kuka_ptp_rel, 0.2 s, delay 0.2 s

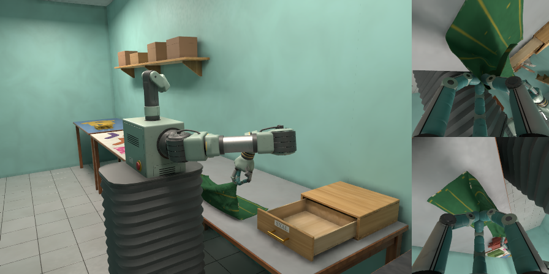R joints 97 45 -104 123 -100 69 113, 394 -102 189, -7 38 -92, -52 78 36, 0, tips 0 -8 143, 6 1 141, -9 2 142. L joints 59 76 -84 109 -68 59 -28, 372 262 116, 0 -76 -65, 95 -21 23, 0, tips 0 9 143, 6 -5 142, -4 -4 142. Torso joints 410. Base. Camera -449 -1204 691, 51 84 -20, 85 -52 -3

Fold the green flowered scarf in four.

R: PTP_REL {A1 -1.52, A2 -2.00, A3 -0.48, A4 -5.12, A5 1.42, A6 0.42, A7 -4.43}
R: GRIP(27.3)
L: PTP_REL {A1 0.23, A2 -1.79, A3 -0.12, A4 -2.73, A5 -0.53, A6 1.07, A7 -0.30}
L: GRIP(27.0)
